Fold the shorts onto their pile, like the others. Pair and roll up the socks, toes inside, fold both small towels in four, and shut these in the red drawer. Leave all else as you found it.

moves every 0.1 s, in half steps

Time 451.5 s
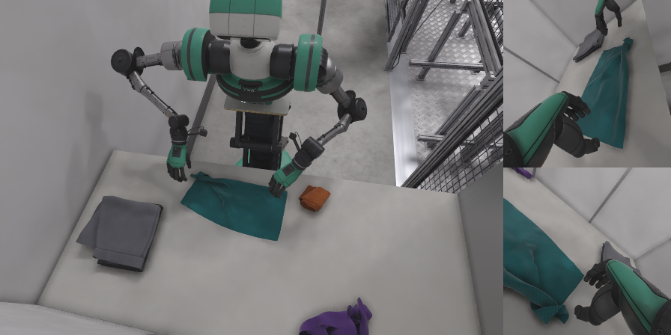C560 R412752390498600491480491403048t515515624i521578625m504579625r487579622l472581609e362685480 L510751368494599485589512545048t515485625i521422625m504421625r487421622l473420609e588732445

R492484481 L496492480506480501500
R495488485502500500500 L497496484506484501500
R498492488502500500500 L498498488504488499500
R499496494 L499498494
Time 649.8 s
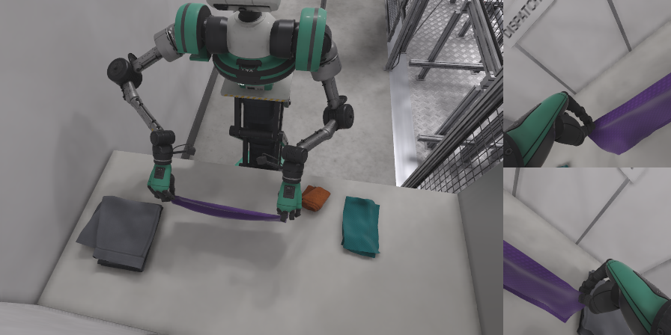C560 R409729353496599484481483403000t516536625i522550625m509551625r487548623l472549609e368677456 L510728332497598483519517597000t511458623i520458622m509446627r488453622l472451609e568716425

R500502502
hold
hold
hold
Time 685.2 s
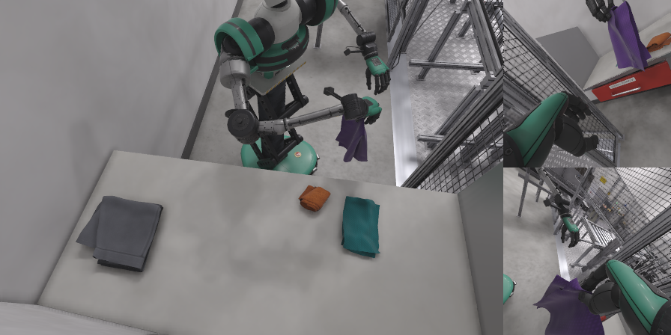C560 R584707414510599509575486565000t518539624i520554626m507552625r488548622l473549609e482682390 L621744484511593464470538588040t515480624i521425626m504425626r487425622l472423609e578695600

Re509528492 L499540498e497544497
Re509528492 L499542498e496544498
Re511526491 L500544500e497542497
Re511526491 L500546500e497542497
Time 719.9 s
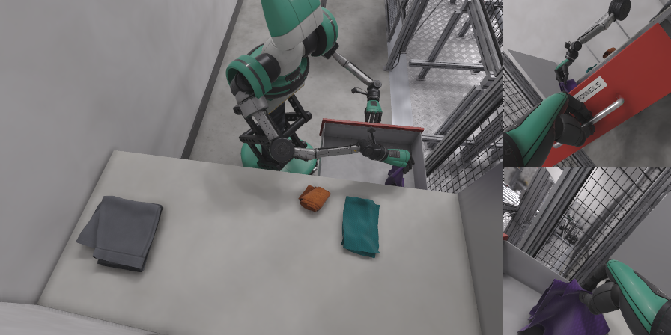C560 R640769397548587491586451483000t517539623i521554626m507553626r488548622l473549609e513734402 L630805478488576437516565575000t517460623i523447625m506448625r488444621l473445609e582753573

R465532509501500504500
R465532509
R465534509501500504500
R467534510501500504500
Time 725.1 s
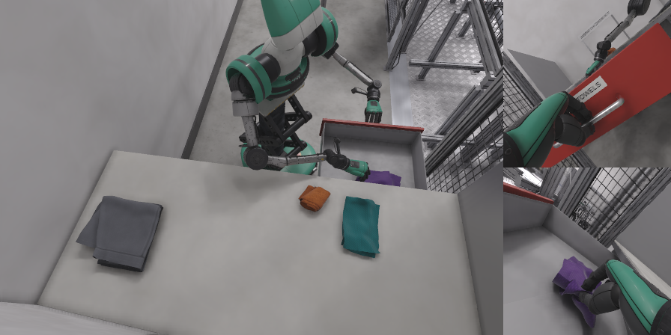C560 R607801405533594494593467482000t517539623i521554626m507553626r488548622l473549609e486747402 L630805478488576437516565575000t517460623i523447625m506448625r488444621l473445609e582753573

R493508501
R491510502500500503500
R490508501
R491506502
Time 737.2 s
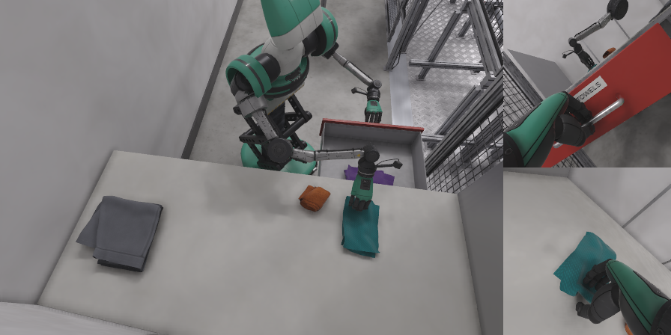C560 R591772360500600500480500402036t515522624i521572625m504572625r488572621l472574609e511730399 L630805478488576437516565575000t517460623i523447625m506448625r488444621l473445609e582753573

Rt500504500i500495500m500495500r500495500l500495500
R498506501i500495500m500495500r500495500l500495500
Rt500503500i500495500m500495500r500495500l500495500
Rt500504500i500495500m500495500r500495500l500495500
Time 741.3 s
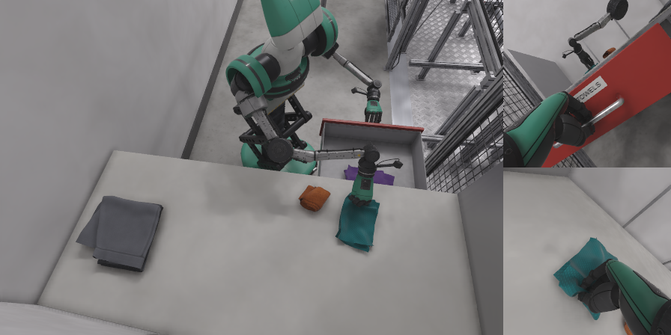C560 R591772360500600500480500402000t518539624i523554625m501550625r487547622l473549609e512730399 L630805478488576437516565575000t517460623i523447625m506448625r488444621l473445609e582753573

R497482497
R496472495497498500500
R498464494497498500500
R499466496496496501500
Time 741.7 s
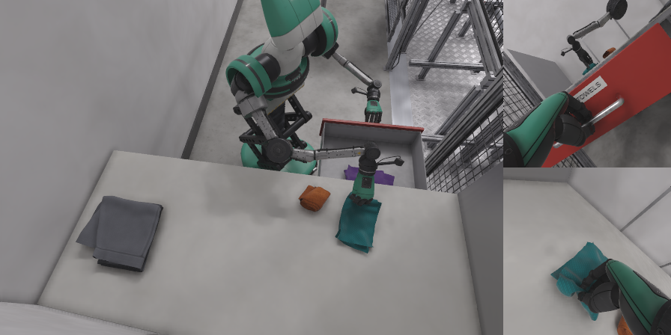C560 R590766359500600498482498402000t519539624i523554625m501550625r487547622l473549609e511729398 L630805478488576437516565575000t517460623i523447625m506448625r488444621l473445609e582753573

R500470497
R497474497498498501500 Lt504465480i497517492m499508496
R497480497498498501500
R499486498
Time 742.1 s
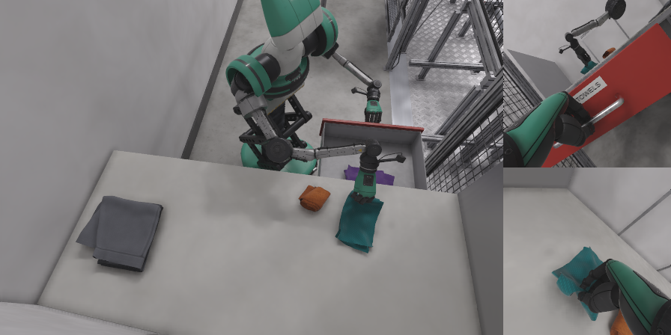C560 R590761358499600497484497401000t519539624i523554625m501550625r487547622l473549609e511727397 L630805478488576437516565575000t516460623i518447624m504449625r488444621l472445609e582753573

R499492498
Li502518491
R500500500
hold
R500498500
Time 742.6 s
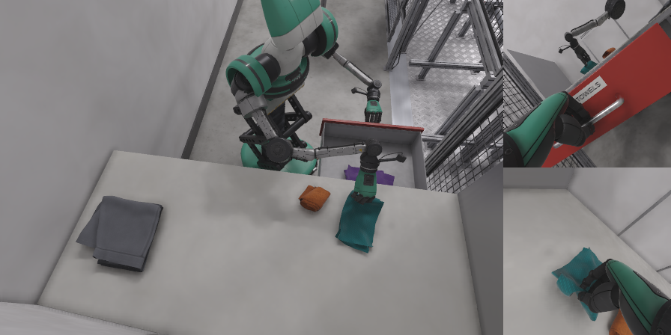C560 R590761358499600497484497401000t519539624i523554625m501550625r487547622l473549609e511726396 L630805478488576437516565575000t516460623i519447624m504449625r488445621l472445609e582753573

R498488494497498500500
R497474487494494500500
R494458481492490499500 Lt503465480i501518492l499503499
R495448478490488501500
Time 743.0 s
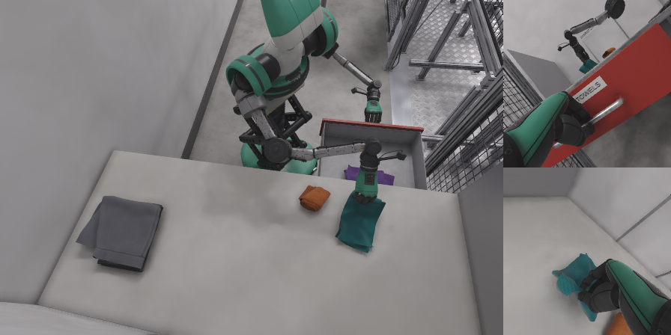C560 R589755355499600492489492401000t519539624i523554625m501550625r487547622l473549609e510725395 L630805478488576437516565575000t516460623i518447624m504449625r488445621l472445609e582753573

R496440477490486501500
R496438477489484499500e484472482 Li502519491
R496438483487484500500e482472482
R495438488487484500500i496479490
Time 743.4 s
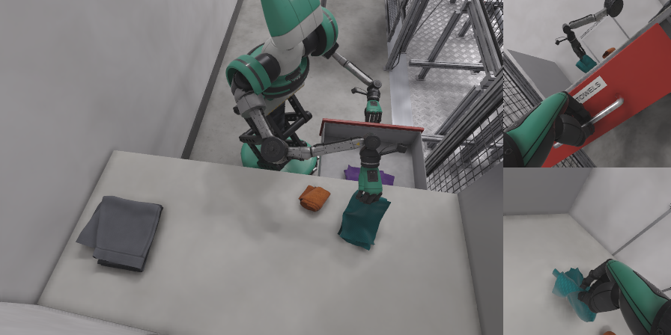C560 R589742350500599484500484401000t519539624i523554625m501550625r487547622l473549609e506720391 L630805478488576437516565575000t516460623i520447625m504449625r488445621l472445609e582753573

R498436494489480499500 Li500517491l498503500
R499434496490478498500
R499434498490476498500
R499436498490476498500 Li500517492l499505499
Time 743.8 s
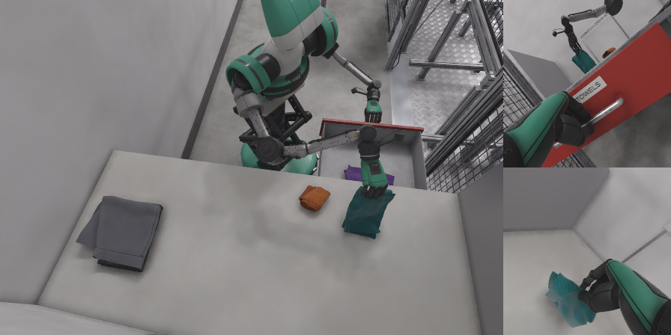C560 R589729349504597477515477404000t519539624i523555626m501550625r487547622l473549609e503716389 L630805478488576437516565575000t516460623i519447624m504449625r488445621l471444610e582753573

R499438498490474498500
R497444500490474498500
R497456500492474497500e471484488 Li498515493r500503499l499505499
R500466503492476497500
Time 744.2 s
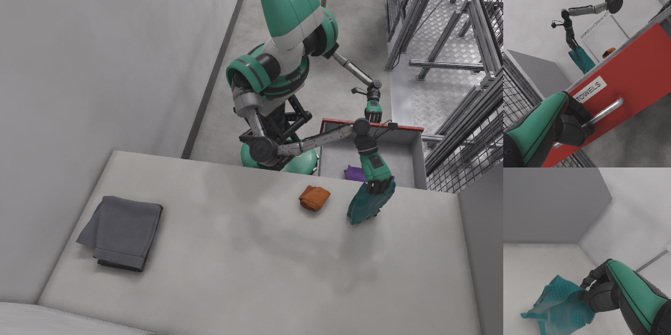C560 R589718349510595472532470410000t519540624i523555626m501550625r487547622l473549609e497713386 L630805478488576437516565575000t516460623i517447624m504449625r488445621l471445610e582753573

R504472510495474497500 Li500517493l500506499
R507478520497474497500 L506492500t503465481i503520491
R512482532497474497500
R515484542497474497500
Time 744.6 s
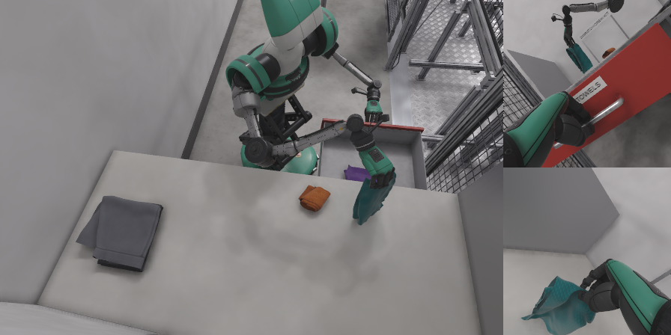C560 R591714354517594472547467418000t519540624i523555626m501550625r487547622l473549609e493712385 L630805478488576437516565575000t516461624i520448625m504450625r487445621l471445611e582753573

R519484550497472497500 Li500517492l499505498
R521484555497472497500
R523488560499474498500 Lt502464480i499514493
R524490561499476498500 Li497512494m500506496l499505499
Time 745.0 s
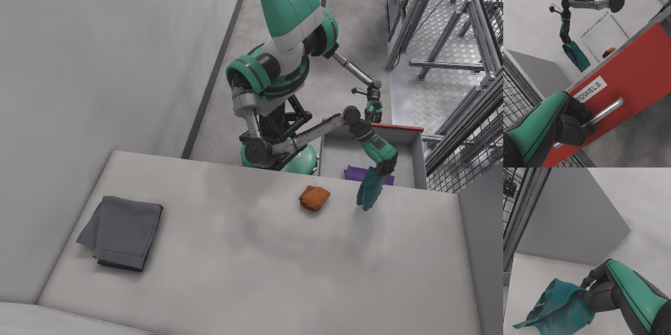C560 R596711365524594474562465429000t519540624i523555626m501550625r487547622l473549609e493713385 L630805478488576437516565575000t516461624i523448625m504450624r487445621l471445610e583753573

R523490560497476497500e506498500
R524492559497474497500
R524494556499474498500 Li498514493l500506498
R527498556499476498500
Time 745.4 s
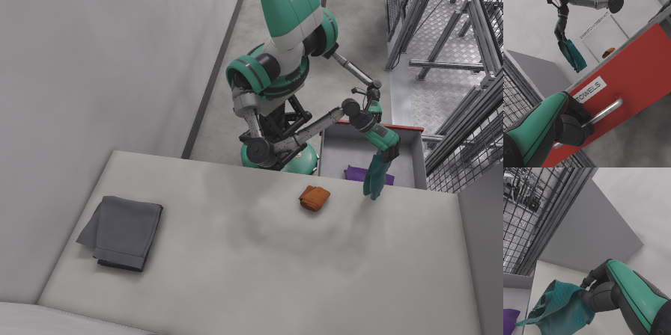C560 R601710377529593477573463442000t519540624i523555626m501550625r487547622l473549609e495713386 L630805478488576437516565575000t515460624i519448624m503450624r487445621l471445610e582753573

R529500555497480497500 Li499516492l501506498
R533502556499482498500 Li501518491
R534502555499484498500 Li499515493
R536504554500486497500 Li496509496
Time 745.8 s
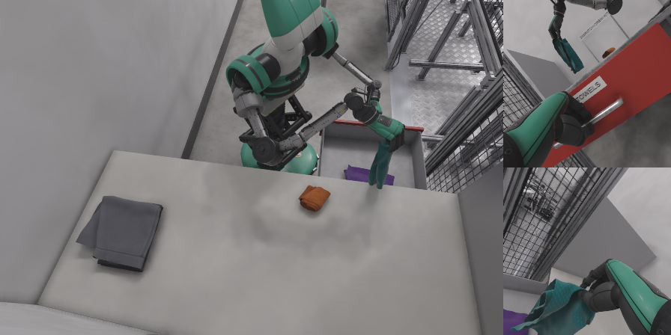C560 R609711388533592480579461452000t519540624i523555626m501550625r487547622l473549609e500714387 L630805478488576437516565575000t515460624i519448624m503450624r487446621l471445610e582753573

R537508552500486497500i497477489e529500509 Li499513494
R539510551500486497500 Li501517492m501506497
R539508548499486498500 Li498514494
R540510550499486498500 Lt502465480i497511495
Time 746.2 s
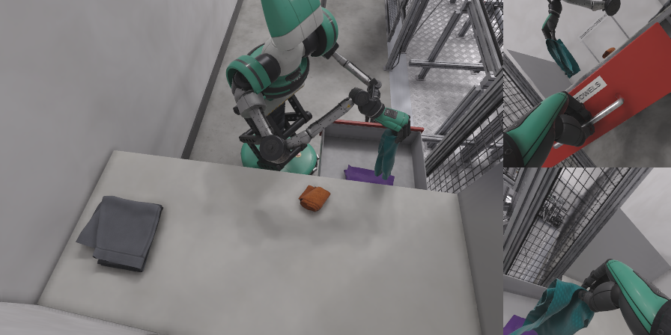C560 R617713399536592483583460460000t519541624i520556626m502550625r487547622l473549609e506715390 L630805478488576437516565575000t515460624i520448625m503450624r487446621l471445610e582754573

R540510547499488498500 Li498513494
R542514546500488497500 Li500516493l501507498
R542514546499486496500
R542516546499486496500 Li501517492r500502500
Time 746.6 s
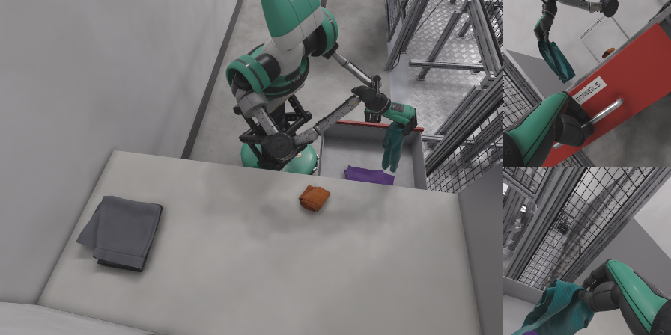C560 R626716408539591486585459469000t519541624i520556626m502550625r487547622l473549609e513716393 L630805478488576437516565575000t515461623i517448624m503450624r487446621l471445610e582754573

R544516544499486498500 Li503519490m501505497
R544518544499486498500e531498521 Li502518491l501506498
R544518544500488497500 Li500515493r500502499
R544518542499492496500
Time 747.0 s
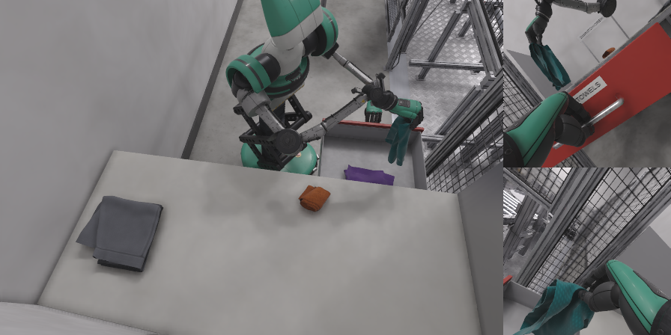C560 R636720417541591489588458476000t519541624i520556626m502550625r487547622l473549609e520716398 L630805478488576437516565575000t515461624i519448624m504450624r487446622l471446610e582753573

R542524540
R544528539500496497500 Li501516492
R543532537500496497500
R543532534500496497500
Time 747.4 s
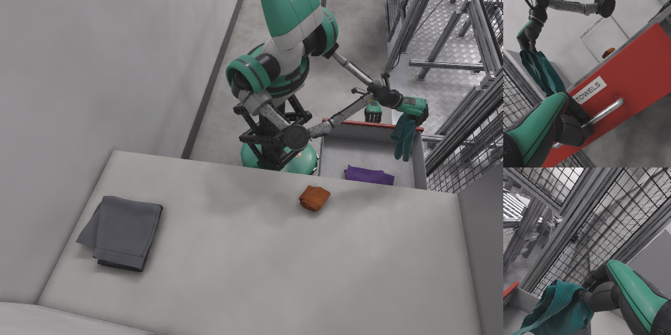C560 R645726425542590490588456479000t519541624i520556626m502550625r487547622l473549609e527718404 L630805478488576437516565575000t515461623i517448624m504450624r487446622l471446610e582753573

R542534533500496497500 Li502518491
R542536530499496496500
R536534527e522502526
R531530524499498498500e520490517 Li500514493r500501500
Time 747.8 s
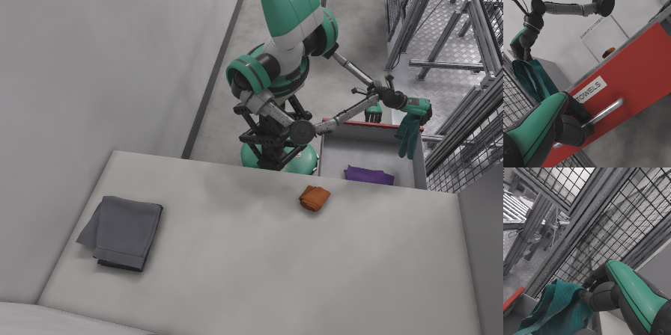C560 R653733431544589491587455481000t519541624i520556626m502550625r487547622l473549609e532720411 L630805478488576437516565575000t516461624i521449624m504450624r487446622l471446610e582753573

R523522517499498498500e515486511 Li499513494m501504498
R516516513e509490508 Li497510496
R508506506 Lt501465480i495507497r500502499
Li498512494
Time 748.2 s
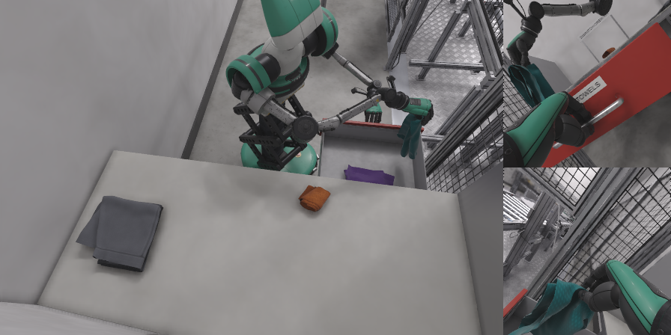C560 R657736433544589491587455482000t519541624i520556626m502550625r487547622l473549609e535718412 L630805478488576437516565575000t515460623i521447625m505450625r487446622l471445610e582753573

Li499515493l501507498
Li498514494
Li497510496
hold
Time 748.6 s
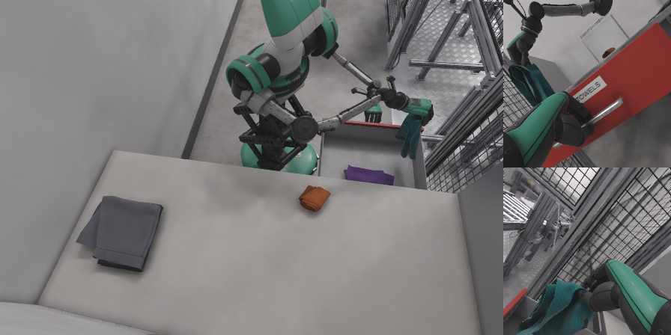C560 R657736433545589491587454482000t519541624i520556626m502550625r487547622l473549609e535718412 L630805478488576437516565575000t515460623i522448625m505450625r486446622l471445610e582753573

Li498513494
R500498500
Lt502465481l502507498
hold
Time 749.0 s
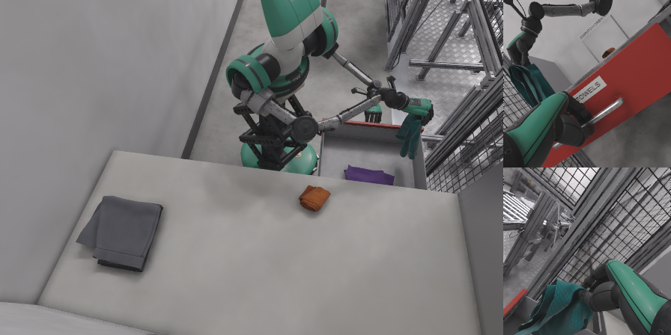C560 R657736433545589491587455482000t519541624i520556626m502550625r487547622l473549609e535718412 L630805478488576437516565575000t515460623i521448625m505450625r486446622l471445610e582753573

Li499514494
Lm500504498
Li498512494
Li496510496
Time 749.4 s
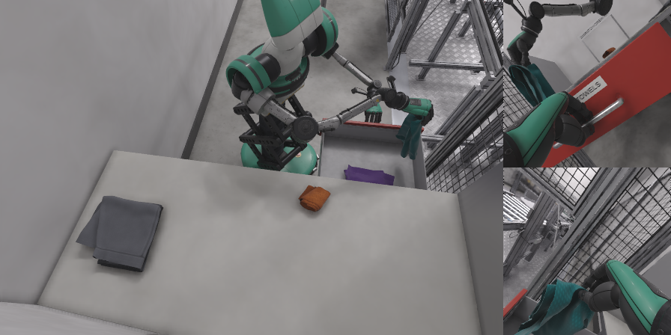C560 R657736433545589491587455482000t519541624i520556626m502550625r487547622l473549609e535718412 L630805478488576436516565575000t515460623i524448625m505450625r486446622l472445611e582753573

hold
Lt502465481i497512495
Li498513494
Li498514493
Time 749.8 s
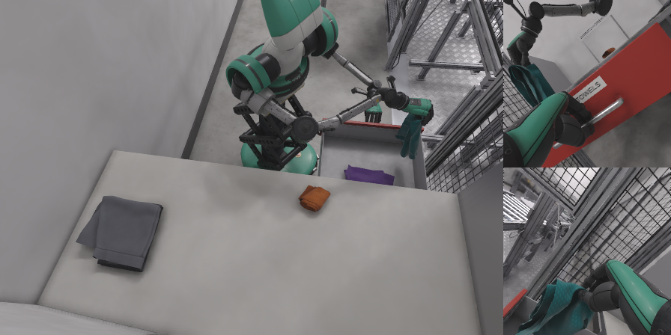C560 R657736433545589491587454482000t519541624i520556626m502550625r487547622l473549609e535718412 L630805478488576436516565575000t515460623i523448625m505450625r486446622l471445611e582753573

hold
Li497512495
hold
Li498512494l502508497
R506504500 Lt503465481i498514493
R513512500500498497500e505492503 Lm500503498
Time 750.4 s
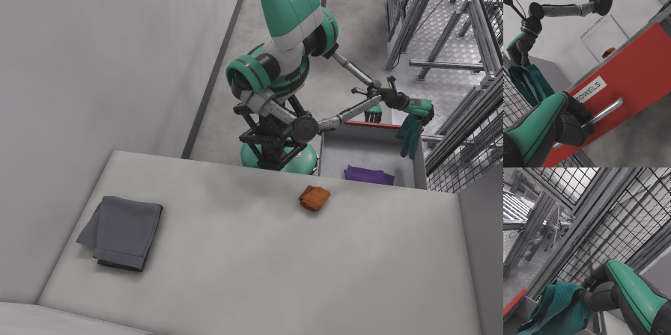C560 R657737433545589491587454482000t519541624i520556626m502550625r487547622l473549609e535718413 L630805478488576436516565575000t515460623i522448625m505450625r486446622l471445610e582753573

R523522499e511486506 Li498513494
R527528495499500496500e515482511 Li500515493
R527532498499500496500e516486515
R526534496499500496500e514490517
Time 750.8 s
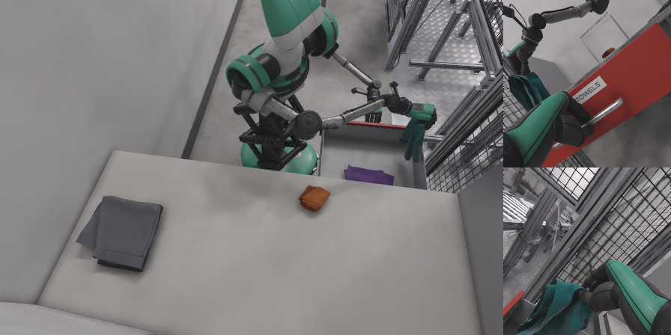C560 R663743432547588490586452483000t519542624i520556626m502550625r487547622l473549609e537715415 L630805478488576437517565575000t515461623i518448624m505450625r486446622l471446610e582753573

R520538499499500496500e513496518 Li501516492
R517542498499500496500e510504518
R513542500
R510544499 Lt502465481i499512495
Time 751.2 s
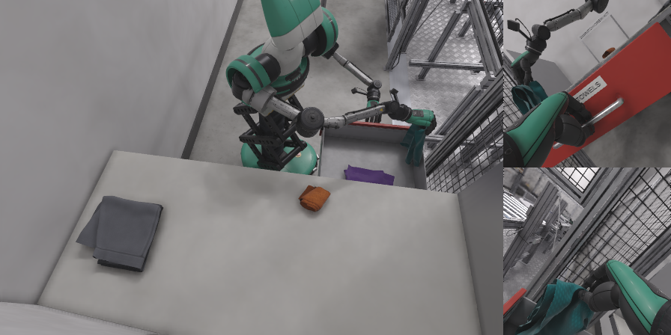C560 R667752431549587490585450483000t519542624i520556626m502550625r487547622l473549609e540715419 L630805478488576436516565575000t516461624i522449624m505450624r486446622l472446610e582754573

R508538501
R506534500
R503526500
R500518500
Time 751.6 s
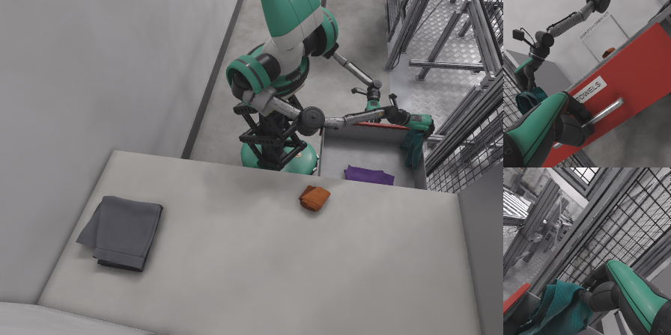C560 R668759432549587490585450483000t519542624i520556626m502550625r487547622l473549609e541719423 L630805478488576437516565575000t516461624i522448625m505450624r486446622l472446610e582753573

hold
hold
R500498500
hold
hold
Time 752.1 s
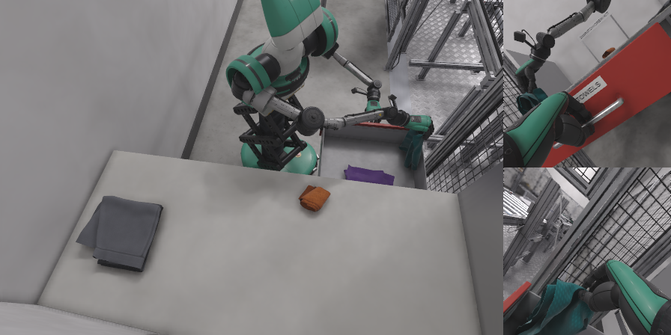C560 R668760431549587490585450483000t519542624i520556626m502550625r487547622l473549609e541719423 L630805478488576437516565575000t516461624i522448625m505450624r486446622l472446610e582753573

hold
R490504504
R480510504
R469516503
R461520507502500499500
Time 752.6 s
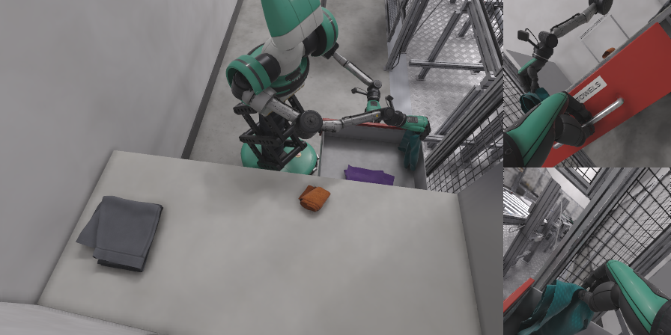C560 R664762432549587490585450484000t519542624i520556626m502550625r487547622l473549609e538722420 L630805478488576437516565575000t516461624i522448625m505450624r486446622l472446610e582753573

R457524508
R457524508e471520472 Lm500502499
R460524508
R460526508
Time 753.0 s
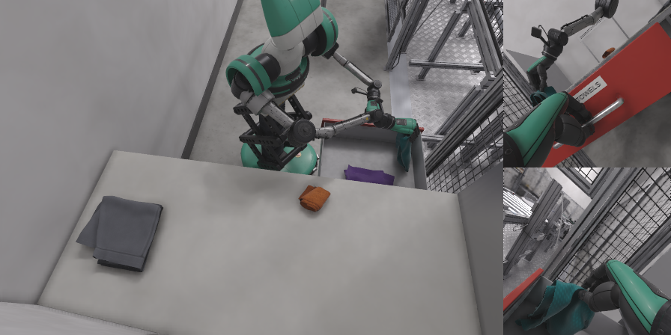C560 R656767434550586490585449483000t519542624i520556626m502550625r487547622l473549609e532727414 L630805478488576437516565575000t516461624i522448625m505450625r486446622l472446610e582753573

R458528510500502503500
R460528508
R460528508501500504500
R460530508502500506500
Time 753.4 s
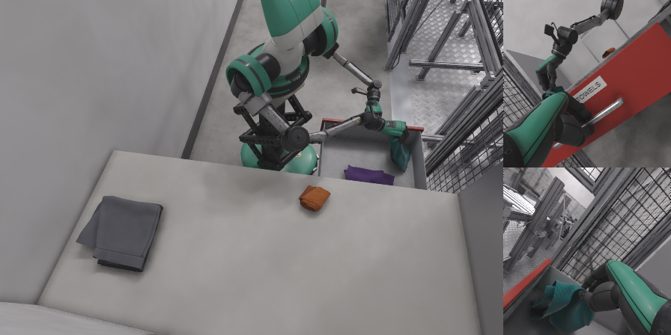C560 R647773436548587490585451482000t519542624i520556626m502550625r487547622l473549609e526732411 L630805478488576436516565575000t516461624i522448625m505450625r486446622l472446610e582753573

R461528507502500506500
R462528509501498504500
R463528506500500506500e480508486
R461532507500500506500
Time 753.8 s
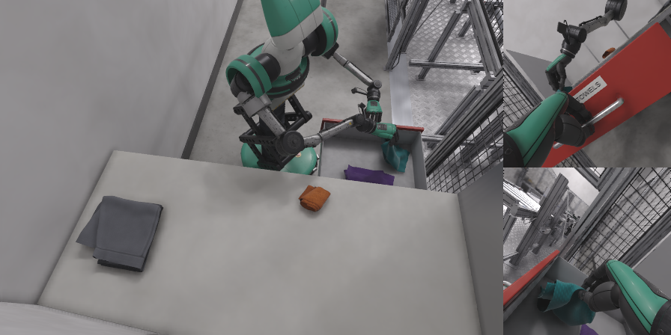C560 R639779437545589491587454482000t519542624i520556626m502550625r487547622l473549609e521735408 L630805478488576436516565575000t516461624i522448625m505450625r486446622l472446610e582753573

R464530507501500504500
R464530507502500506500
R467528507 Ll501508497
R471526506501500504500
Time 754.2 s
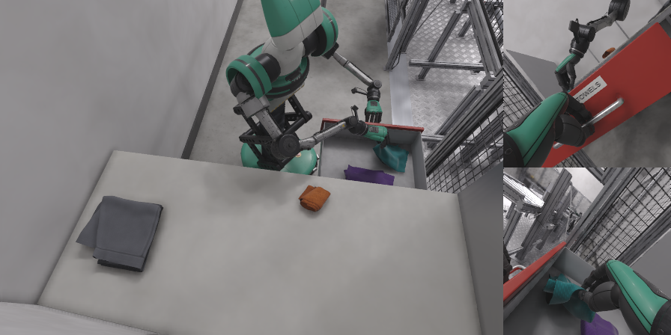C560 R632785439542590492589457482000t519542624i520556626m502550625r487547622l473549609e516738407 L630805478488576437516565575000t516461624i522448625m505450625r486446622l472446610e582753573

R480518504
R487512503500500503500
R491508502
hold
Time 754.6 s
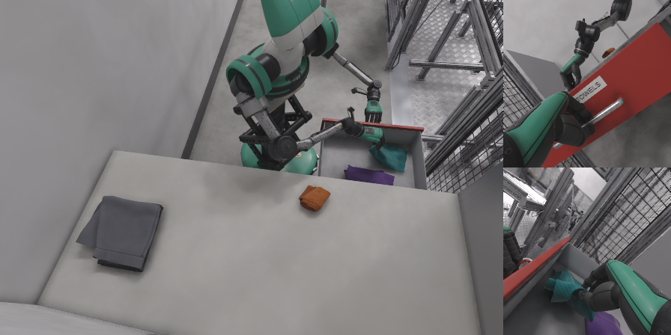C560 R629789440540591492589459481000t519542624i520556626m502550625r487547622l473549609e514739407 L630805478488576437517565575000t516461624i522448625m505450625r486446622l471446610e583753573

hold
hold
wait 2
R496500501 Lt501465481
R493502501501498502500
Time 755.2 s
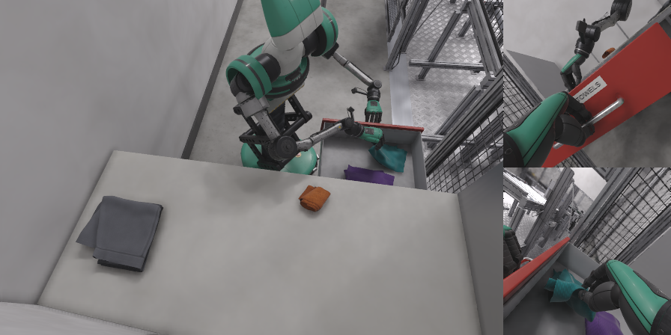C560 R628789440540591492589459482000t519542624i520556626m502550625r487547622l473549609e514739407 L630805478488576437517565575000t516461624i522448625m505450625r486446622l471446610e583753573

R490506501 Ll502508497
R490506501501500502500
R490506504501500502500
R490504504501500502500
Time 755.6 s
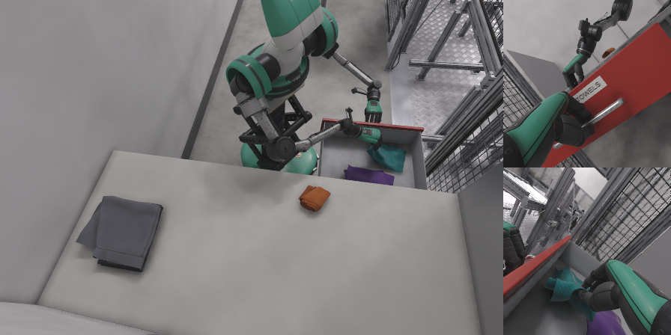C560 R627790440539592493590460482000t519542624i520556626m502550625r487547622l473549609e512740406 L630805478488576437517565575000t516461624i522448625m505450625r486446622l471446610e583753573

R489506502
R490506501501500502500e498496494
R490506501503498503500
R491506502
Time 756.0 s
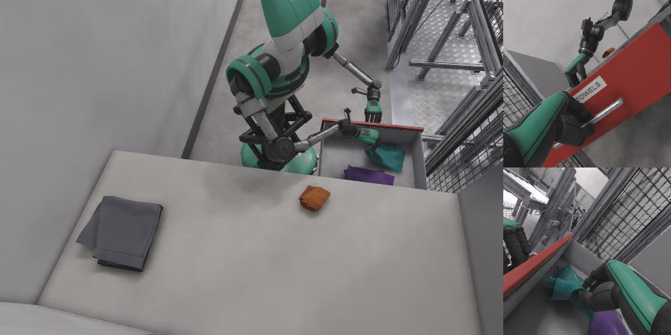C560 R625792440538592494590462482000t519542624i520556626m502550625r487547622l473549609e512740405 L630805478488576437517565575000t516461624i522448625m505450625r486446622l471446610e583754573

R491506502
R490506504501500502500
R490506501
R490506501501500502500
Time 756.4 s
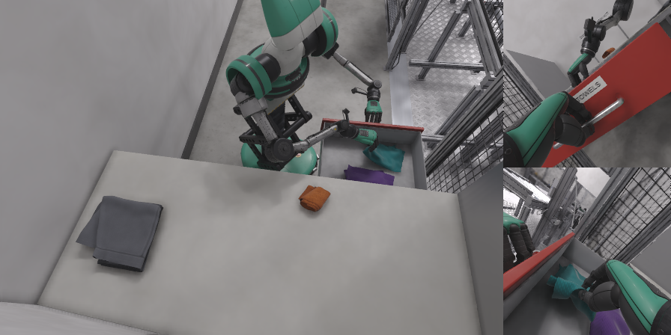C560 R623793441537593495591463482000t519542624i520556626m502550625r487547622l473549609e510740405 L630805478488576437517565575000t516461624i522448625m505450625r486446622l471446610e583754573

R490506501
R490506504501498502500
R490506504503498503500
R491506502
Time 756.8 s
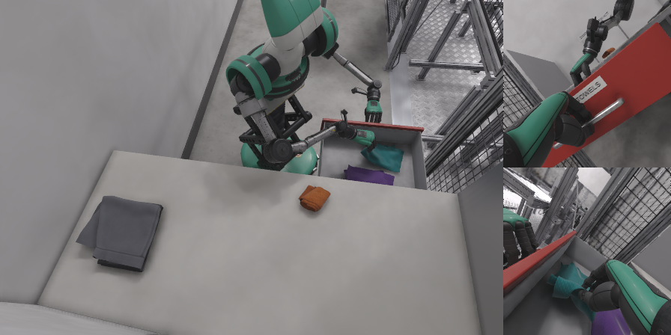C560 R621795441536593497592464482000t519542624i520556626m502550625r487547622l473549609e509740404 L630805478488576437517565575000t516461624i522448625m505450625r486446622l471446610e583754573

R490506501
R490508501501500502500 Lr501502499
R491506502
R491506502501500502500
